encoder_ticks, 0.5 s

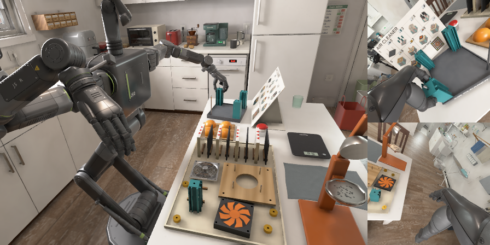R joints 90 108 -50 129 90 -92 41, 275 -455 1160, 0 0 -100, 94 -35 0, 96, tips 15 -12 123, 21 106 124, 4 106 125, -13 107 122, -28 104 102. L joints 84 99 -107 72 133 -41 -56, 326 670 875, 1 -1 -100, -99 13 -1, 35, tips 15 -19 125, 24 -66 126, 6 -73 125, -10 -43 56, -22 -42 51. Torso joints 307. Base. Camera 600 -839 1452, -31 83 -47, 95 32 -6
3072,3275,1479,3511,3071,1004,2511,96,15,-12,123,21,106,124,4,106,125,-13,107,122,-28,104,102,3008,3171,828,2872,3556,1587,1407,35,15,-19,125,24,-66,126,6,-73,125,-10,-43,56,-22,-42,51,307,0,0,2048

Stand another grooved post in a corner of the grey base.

3072,3274,1479,3511,3071,1004,2512,96,15,-12,123,21,106,124,4,106,125,-13,107,122,-28,104,102,3008,3173,829,2873,3555,1586,1407,52,15,-10,124,23,-82,125,6,-84,125,-10,-41,59,-21,-40,53,307,0,0,2048
